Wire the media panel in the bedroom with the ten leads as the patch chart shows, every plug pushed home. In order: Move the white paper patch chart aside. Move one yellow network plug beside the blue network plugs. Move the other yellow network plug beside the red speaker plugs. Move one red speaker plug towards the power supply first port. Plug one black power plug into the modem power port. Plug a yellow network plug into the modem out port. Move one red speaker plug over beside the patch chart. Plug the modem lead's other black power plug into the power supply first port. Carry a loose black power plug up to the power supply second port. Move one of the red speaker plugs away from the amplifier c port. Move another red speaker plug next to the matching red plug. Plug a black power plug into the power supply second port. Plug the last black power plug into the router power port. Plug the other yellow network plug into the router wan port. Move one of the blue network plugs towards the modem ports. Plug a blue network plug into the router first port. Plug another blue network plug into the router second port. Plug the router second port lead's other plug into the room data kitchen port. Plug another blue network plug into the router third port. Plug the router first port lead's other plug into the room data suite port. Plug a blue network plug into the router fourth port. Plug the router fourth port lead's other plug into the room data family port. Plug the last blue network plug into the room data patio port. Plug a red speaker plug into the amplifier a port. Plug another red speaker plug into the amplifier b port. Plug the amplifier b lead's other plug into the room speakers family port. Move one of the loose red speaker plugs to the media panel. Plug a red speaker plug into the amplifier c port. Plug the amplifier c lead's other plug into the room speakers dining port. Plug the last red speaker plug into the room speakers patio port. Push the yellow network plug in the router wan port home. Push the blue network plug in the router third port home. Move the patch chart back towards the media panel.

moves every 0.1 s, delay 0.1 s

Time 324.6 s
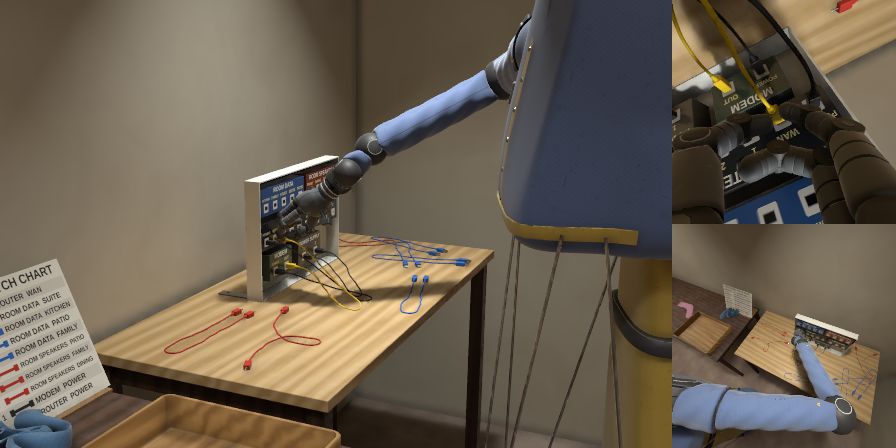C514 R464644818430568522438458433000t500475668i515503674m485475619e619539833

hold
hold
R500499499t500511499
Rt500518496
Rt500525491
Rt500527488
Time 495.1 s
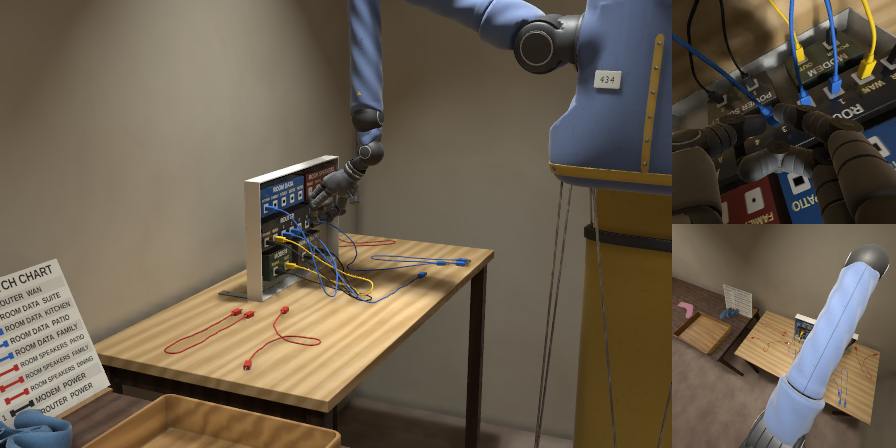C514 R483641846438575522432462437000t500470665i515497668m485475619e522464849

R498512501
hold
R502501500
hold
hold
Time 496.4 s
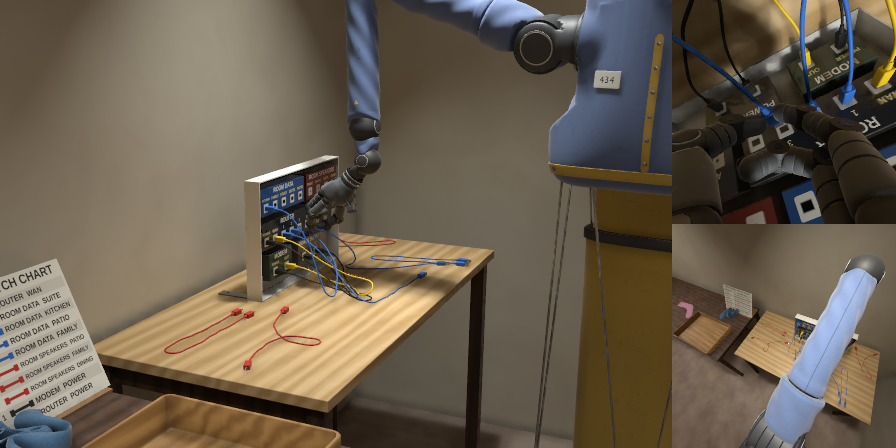C514 R482644847438575522432462437000t500470665i515497668m485475619e521467850

R494499504499501502500
R495498504499501502500
R496499503499501502500
R497500502
R498501502
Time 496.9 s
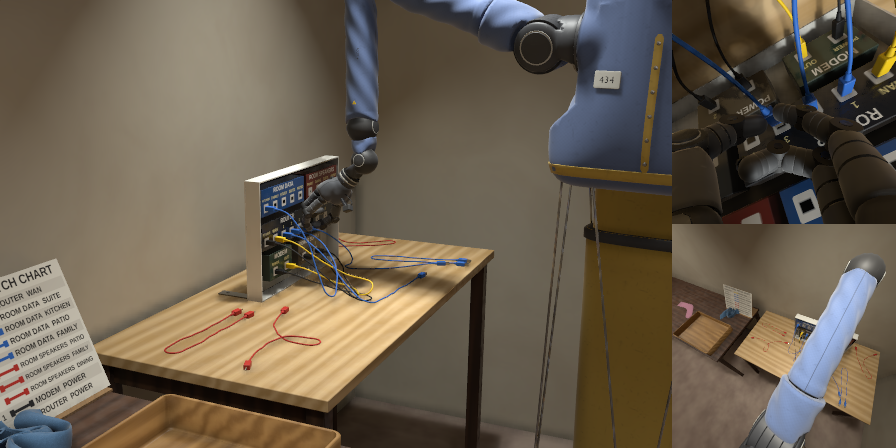C514 R478644848436574521433459438000t500470665i515497668m485475619e522467850

R499501502
R499500502
R499500502500500499500
hold
hold
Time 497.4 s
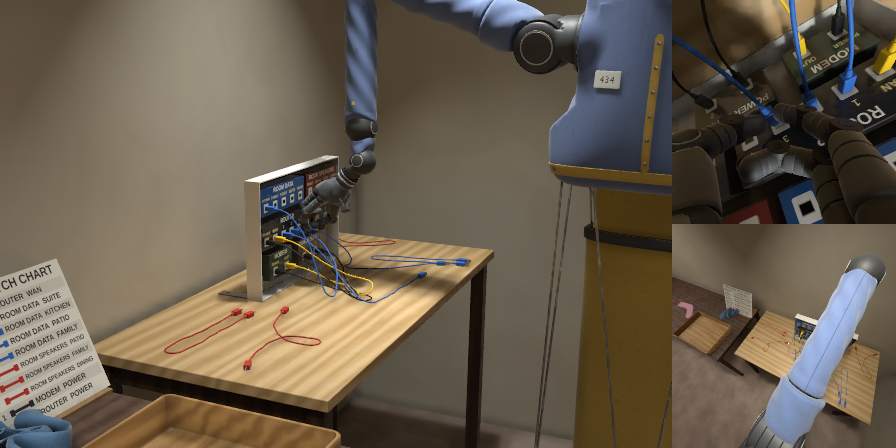C514 R477644849436574521432459439000t500470665i515497668m485475619e522467850

R500500501
hold
hold
R500500501499500500500
R500500501499500499500
R499499502
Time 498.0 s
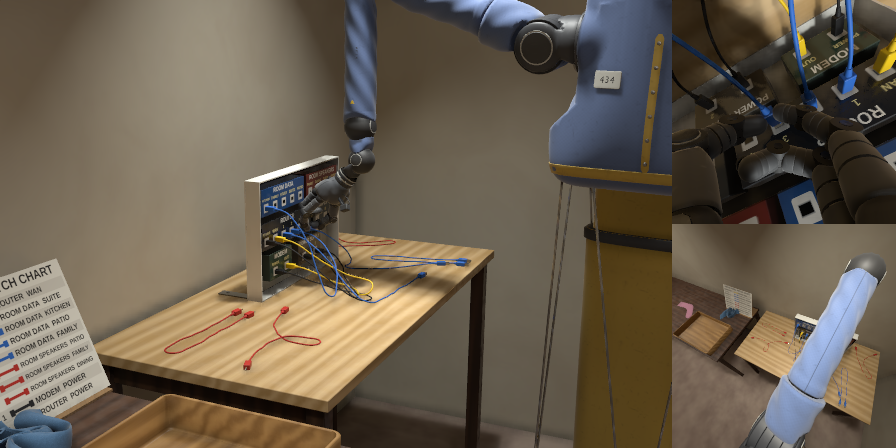C514 R477644849437575521432459439000t500470665i515497668m485475619e522467850

hold
R499500501501500503500
R500500501503500506500
R500500501504500508500
R500500501504500508500
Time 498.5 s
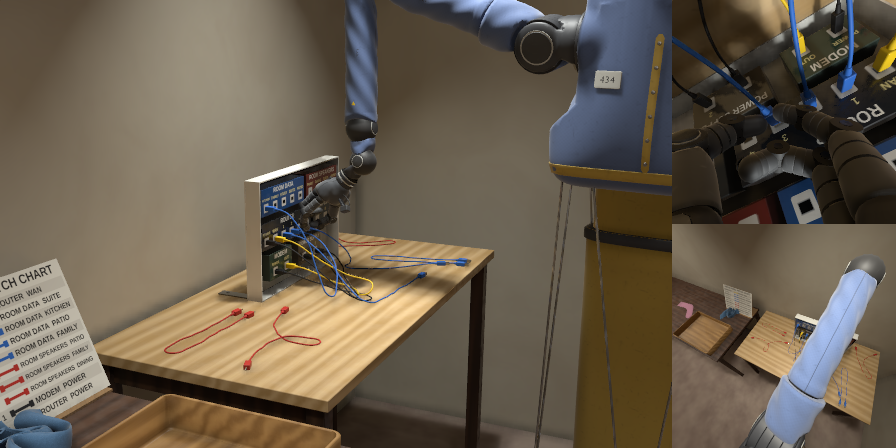C514 R477644849433570523434457438000t500470665i515497668m485475619e521470851

hold
R501499501501500503500
hold
hold
Rt500506503
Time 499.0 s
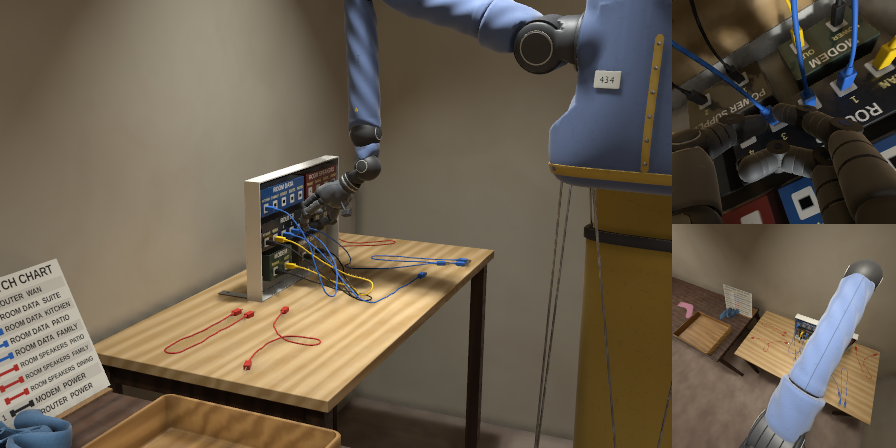C514 R477644849430567524436456437000t500470665i515497668m485475619e520472852

Rt500517503
hold
hold
hold
hold
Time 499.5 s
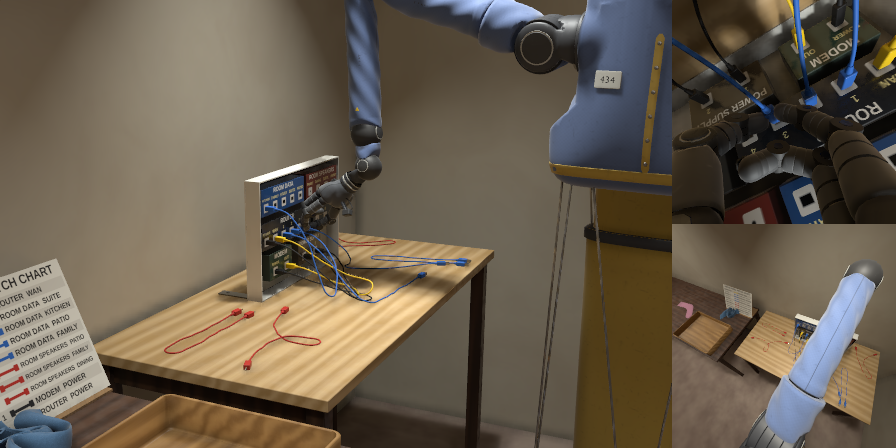C514 R477643849430567525436456437000t500471672i515498670m485475619e521472852

hold
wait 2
R496501501
R493501502
R491500503
R491501504
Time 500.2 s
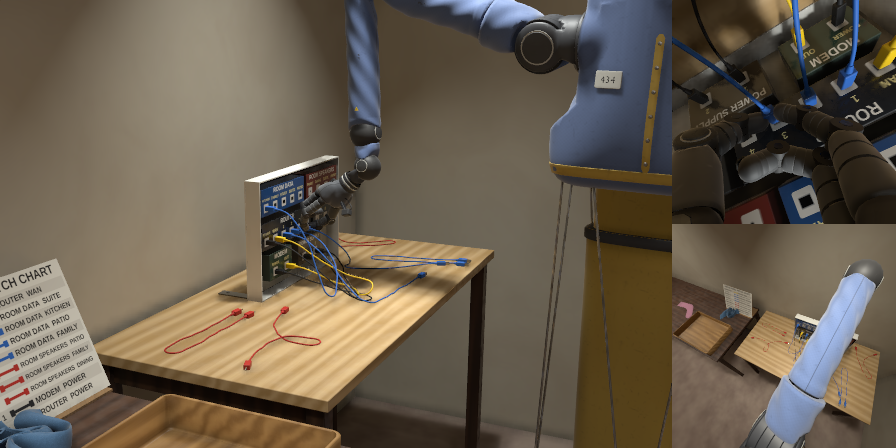C514 R477644849430567525436456437000t500470672i515497669m485475619e521472852

R489501505
R489501505
hold
hold
hold
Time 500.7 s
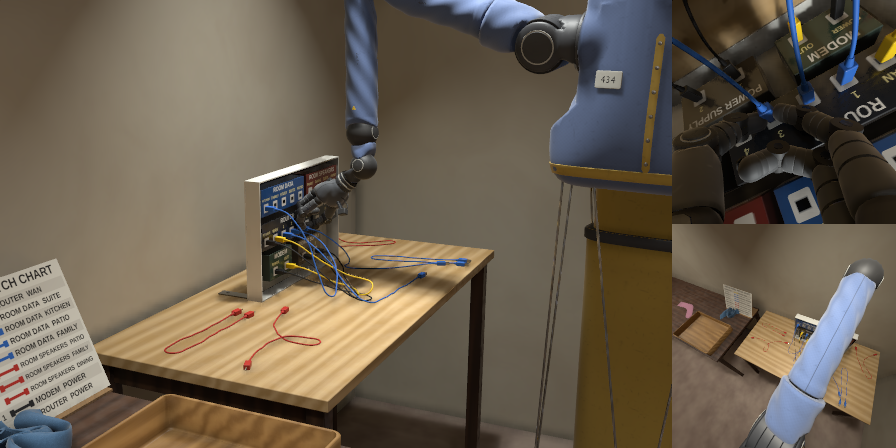C514 R474643850430567524436456437000t500469673i515497668m485475619e521471852

R496500501
R496499501
R495499502
R495498503
R495499504
R494500504
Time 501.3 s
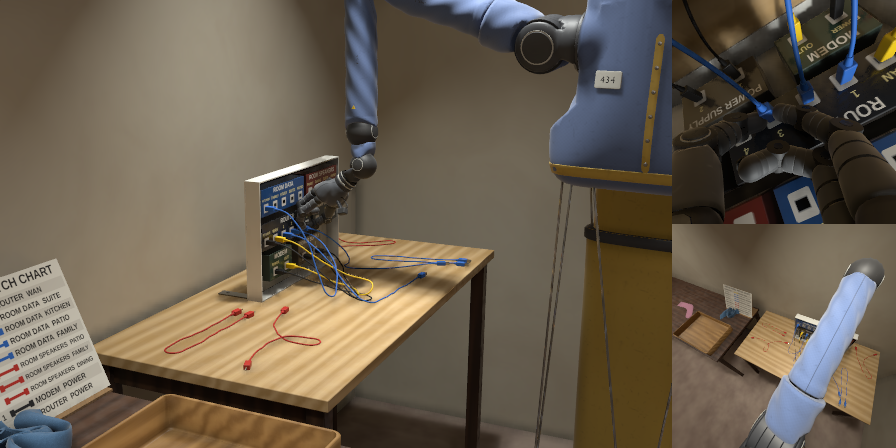C514 R474643850431568524435456438000t500469673i515496668m485475619e521471852

hold
R493501503
hold
R494500503
hold
hold
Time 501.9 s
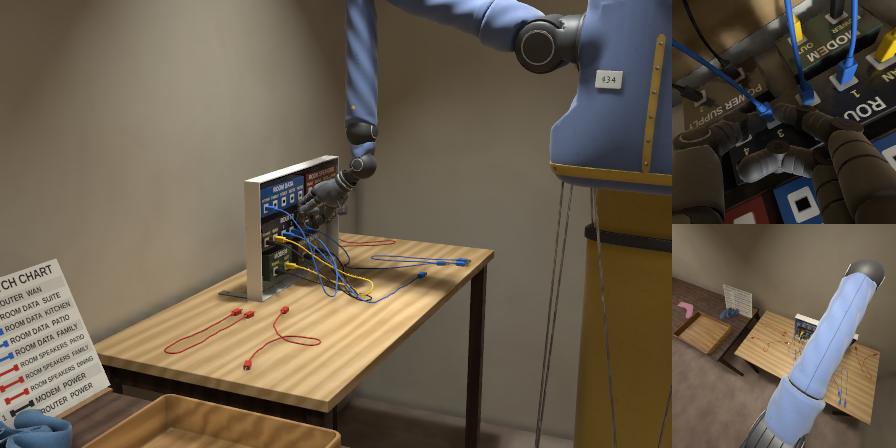C514 R474643850431568525435456438000t500469673i515497668m485475619e521471852

R493499502
hold
hold
R492498504
R492499505
R491500505
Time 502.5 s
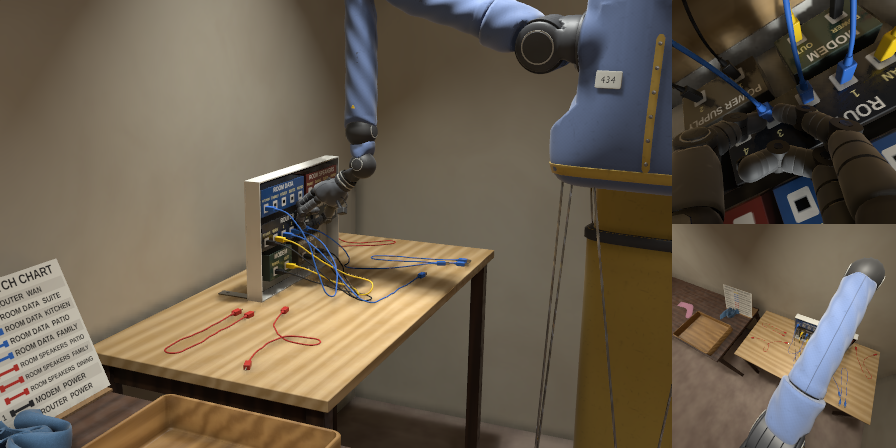C514 R474643850431568525435456438000t500468673i515496668m485475619e521471852

hold
R491501504
R491500504
hold
hold
R490499503
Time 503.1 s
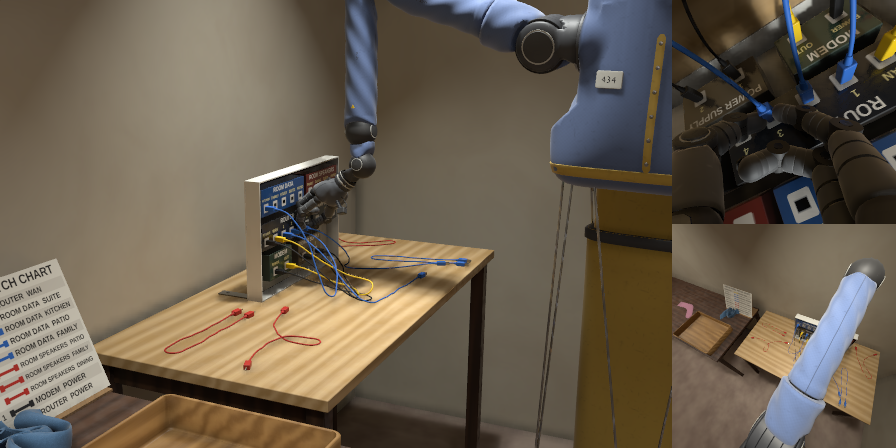C514 R474643850431568525434456439000t500468673i515496668m485475619e521471852

hold
R490499504
R489498505
hold
R489499505
hold
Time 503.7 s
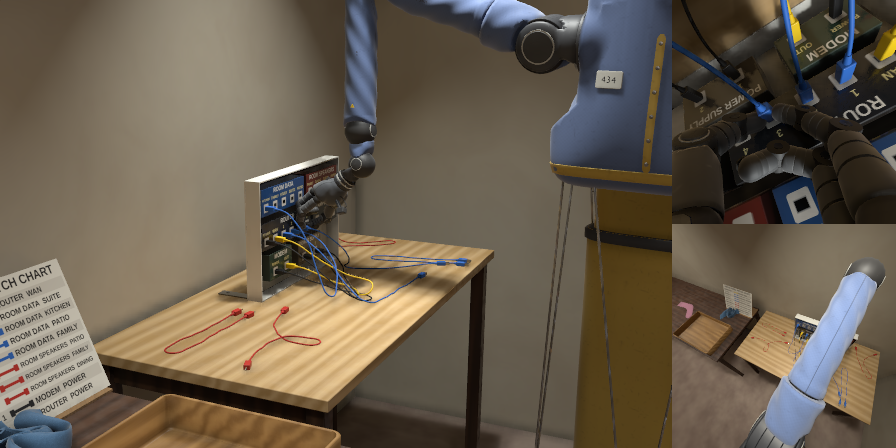C514 R474643850432569525434456439000t500468673i515496668m485475619e521470852

R501500500500500500500
hold
hold
hold
hold
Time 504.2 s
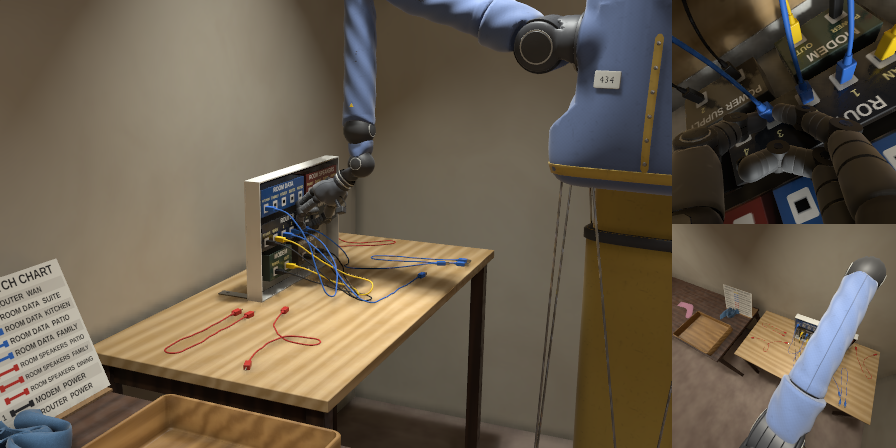C514 R474643850432569525433457440000t500468674i515496668m485475619e522470852

hold
R501500501
R501500502
hold
hold
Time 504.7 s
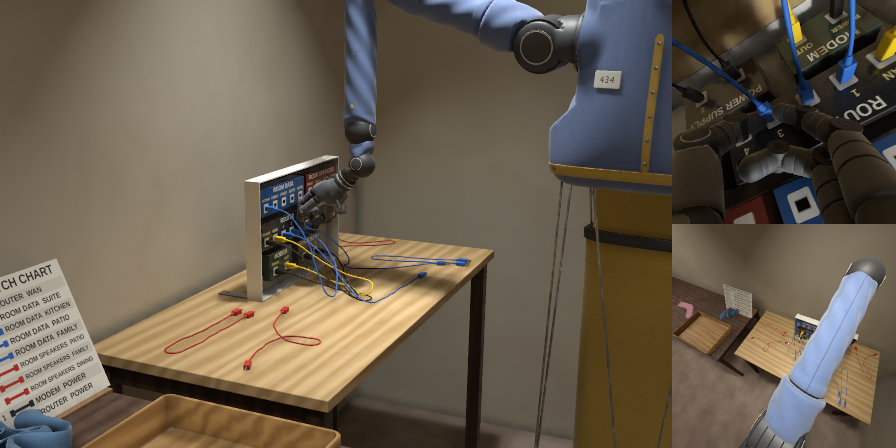C514 R474643850432569525434456439000t500469674i515496668m485475619e521470852

Rt500500499i500516509
Rt500500499i500522510
Rt500501500i500525510
Rt500500501i500520507
Ri500517507
Ri500513506
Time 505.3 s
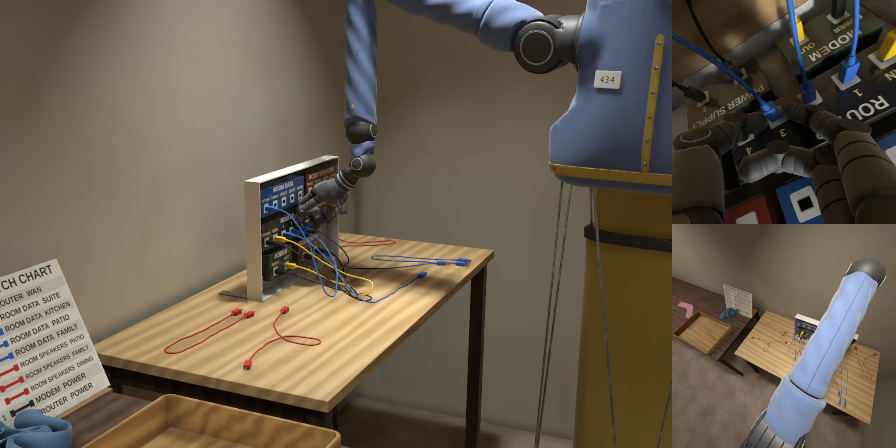C514 R475643851432569525434457439000t500469673i515509675m485475619e521470852

Ri500510506
Ri500507505
Ri500506505
Ri500508505
Ri500510506
Ri500513506
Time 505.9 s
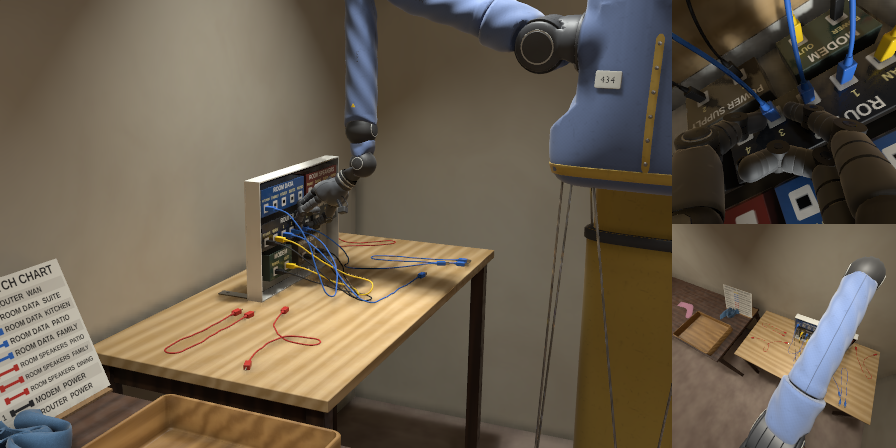C514 R475643850432569524434456439000t500468674i515508677m485475619e521470852

R500500500i500516505
R511500495i500519505
R526498488i500520504
R544492480i500509500
R555486473i500498497
R554485475500499501500i500491495
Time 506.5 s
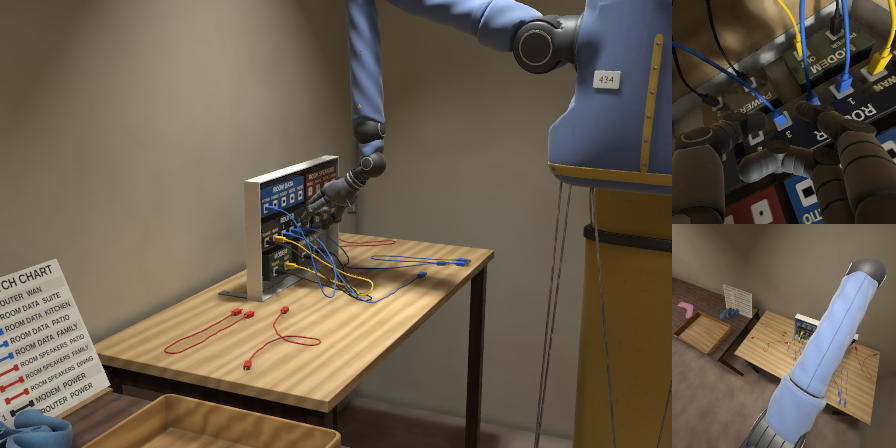C514 R484642846432569525434457439008t500469674i515524682m485475619e522470852

R548488479500497500500e501504504
R541491483500496500500e505512515
R529495489499494500500i500499500e506517519
R518497497499492500500e503519514
R511497500500490501500e501518512
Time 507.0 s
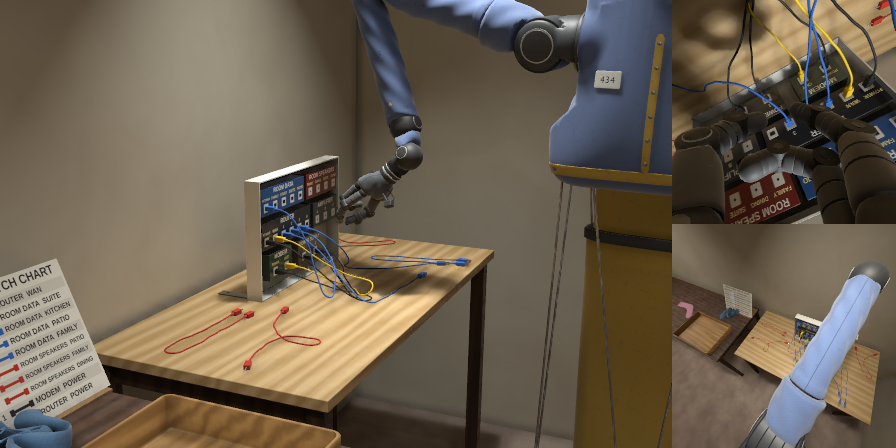C514 R508636836431570520438457435004t500469674i515516677m485475619e523475858

R510497499500490501500e503516512
R511498499499491501500e504514512
R511498499499491501500
R511498501500487501500
R513500504500479501500
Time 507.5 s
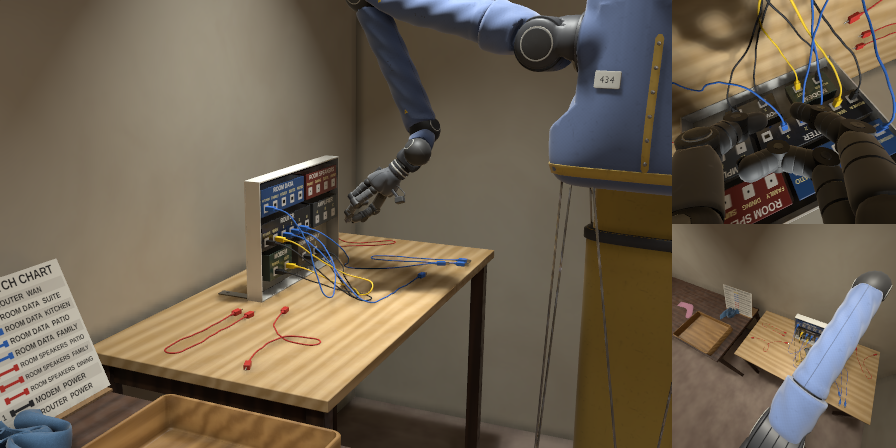C514 R512634835429570509448457426004t500469674i515516677m485475619e524480862

R513500507499473501500
R513500509499470500500
R513501510499469500500
R513501509499469499500
R513502508500469499500
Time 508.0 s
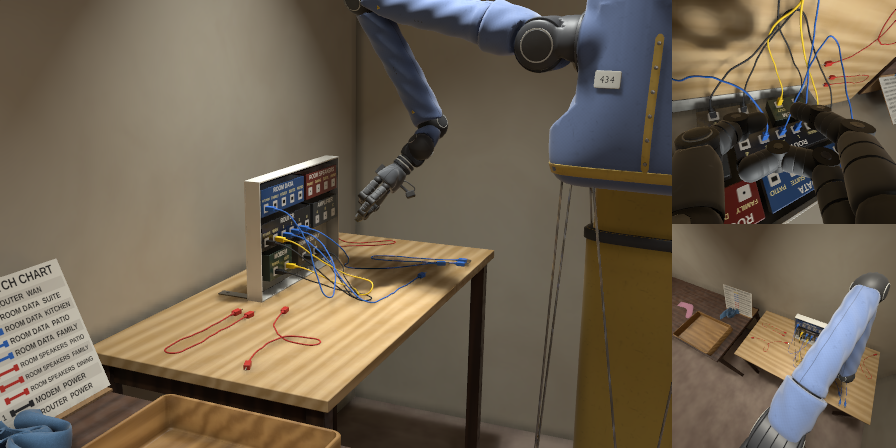C514 R518634838432570477486457411004t500469674i515516677m485475619e523482861

R513502508500469499500
R512503508500469499500
R511504508500469498500
R511505508500469498500
R511504507501469499500
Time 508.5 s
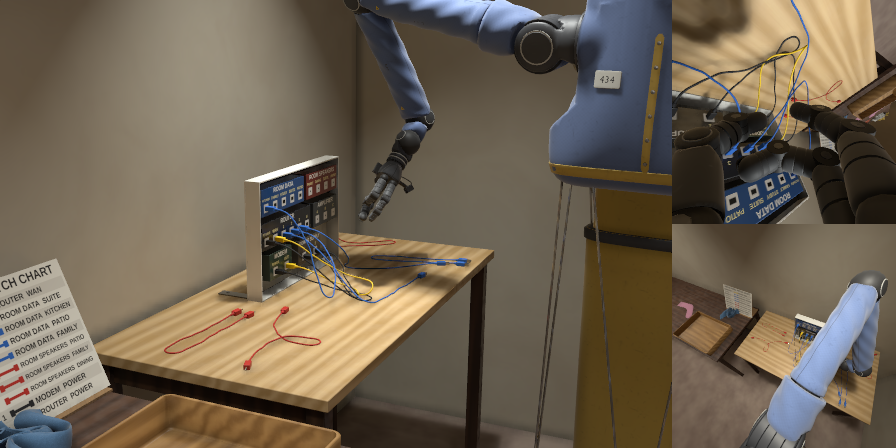C514 R524635841456571445535457416004t500469674i515516677m485475619e522480859

R511504507501469499500
R511505506501469498500
R510506506501469498500
R510506506501469499500
R510505506502469499500
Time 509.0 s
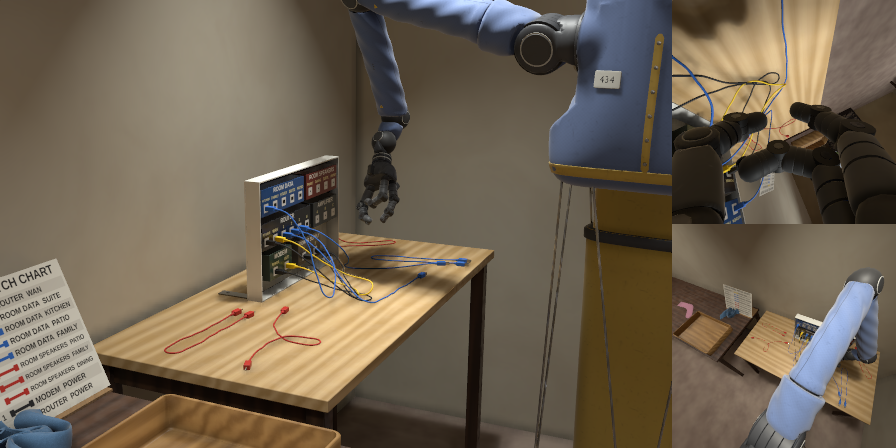C514 R530637845492572431573457447004t500469674i515516677m485475619e521479856

R510506505502469499500
R510506505502469499500
R510507504502469499500
R510507504502469499500
R510508504502470500500e485499471
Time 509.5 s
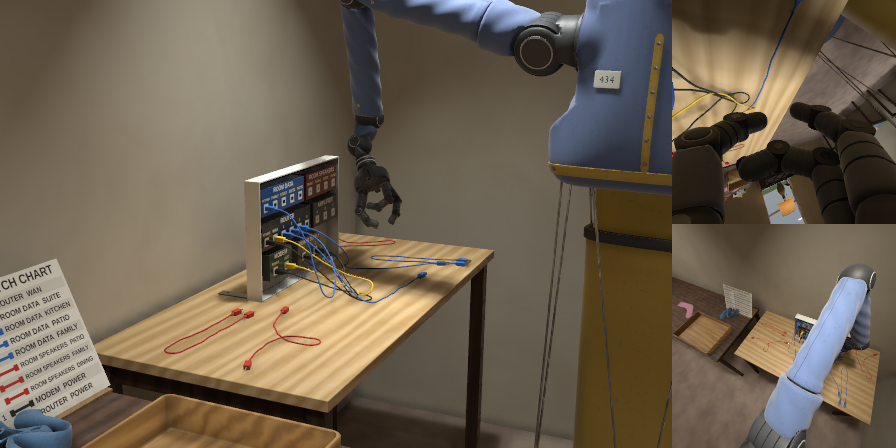C514 R536641848529574439590458492004t500469674i515516677m485475619e517476848

R511508504503470500500e485499469
R512509503503469500500e490495475
R511509503502469500500e494492482
R512509503502469500500e495494484
R512509504503468500500e496495487
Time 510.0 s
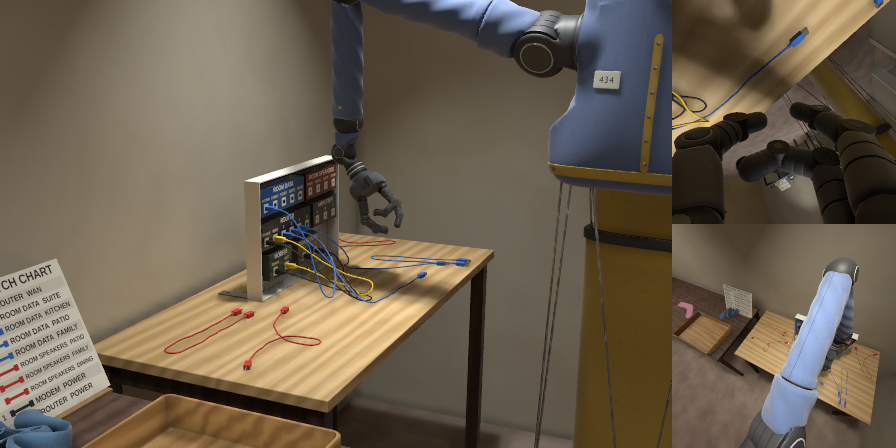C514 R542645851556575464582458539004t500469674i515516677m485475619e512474836

R512510504503468501500e496499490
R512509503503468501500e495503490
R514510503502468501500e490509481
R514510504502468501500e486512472
R514511504503468501500e485514470
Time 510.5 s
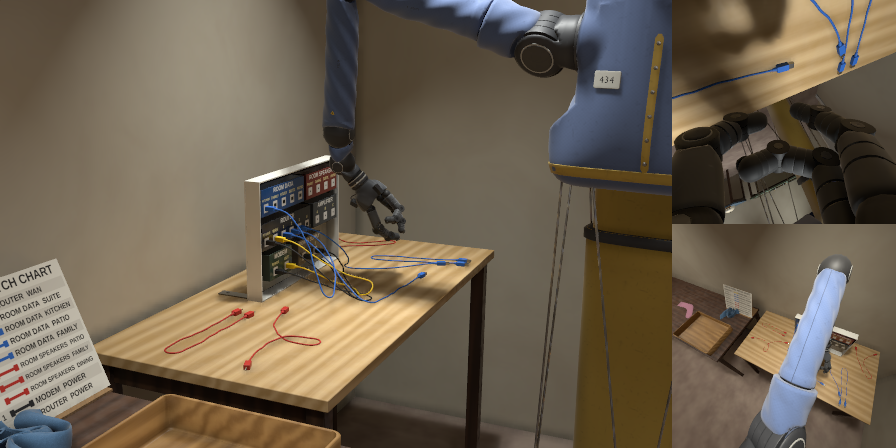C514 R549651854565576503546458578004t500469674i515516677m485475619e508474827

R514511503502468501500e487515474
R515511504502468501500e488517476
R515512505501469502500e490519483
R515513505501469502500e495522502
R515513504501469502500e501526523
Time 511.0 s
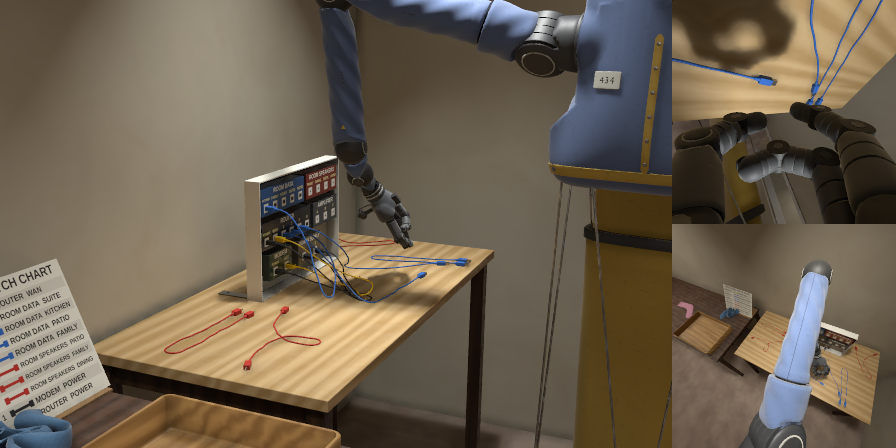C514 R556657857552577538498457590004t500469674i515516677m485475619e503483819

R515514504501468502500e504532534
R515515504500468502500e507539540
R515518505500469501500e509547542
R514521504501472502500e511552543
R510523503501479502500
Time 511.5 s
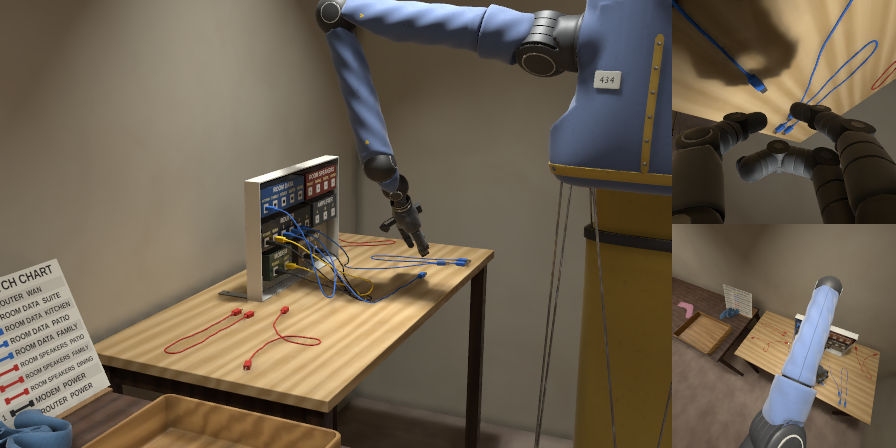C514 R562665860524577559452457576004t500469674i515516677m485475619e506504838

R507525501501487502500
R504525501500492501500
R503522502500495501500
R501516500
R502509498
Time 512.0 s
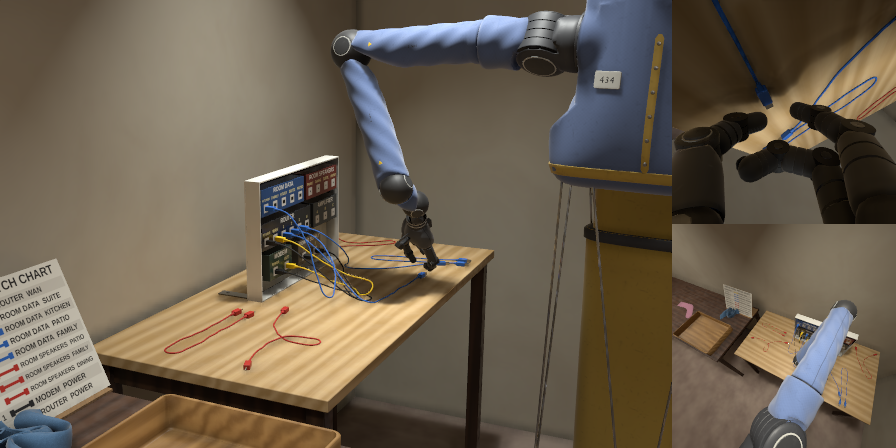C514 R564677861512577562439457566004t500469674i515516677m485475619e518525860

R501503499
hold
hold
Rt500489498
Rt500502497
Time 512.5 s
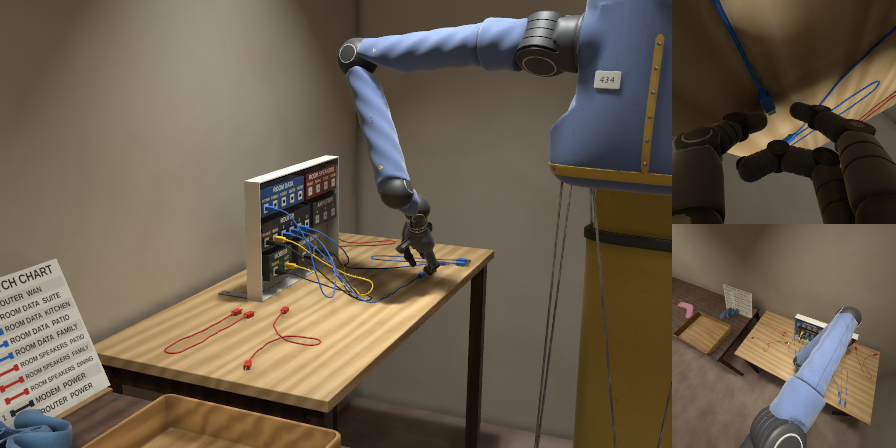C514 R564678861511577562439456566004t500469674i515516677m485475619e519526862

Rt500505497
Rt500508498
hold
hold
hold
hold
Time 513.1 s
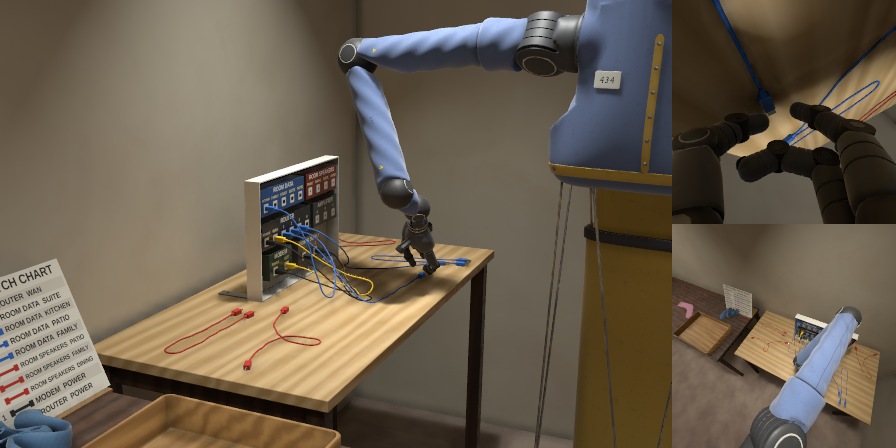C514 R564678861511577562439456566001t500471671i515516677m485475619e520526862

hold
R501505497
R501509494e508513508
R502511494500501500500e509516508
R501511495e508515506
R502509498e506510505
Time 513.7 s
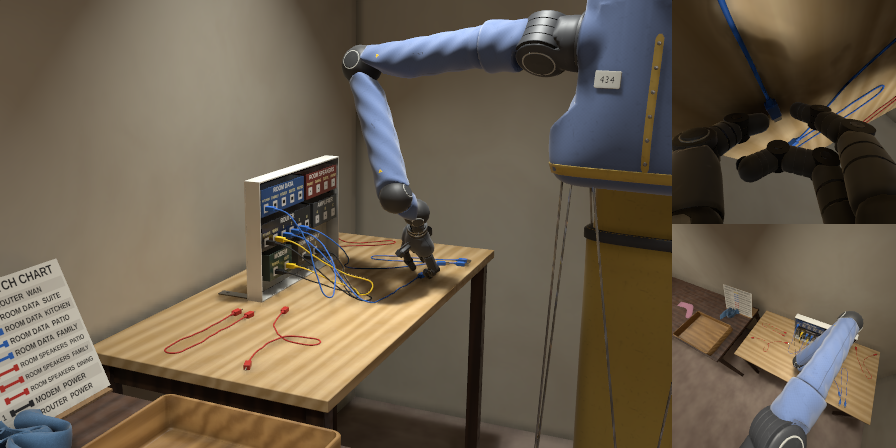C514 R564682859512577562439456566001t500471671i515516677m485475619e524533866

R501506499e502504501
R501503500e499499498
Rt500501497e498497497
Rt500499496
Rt500497496
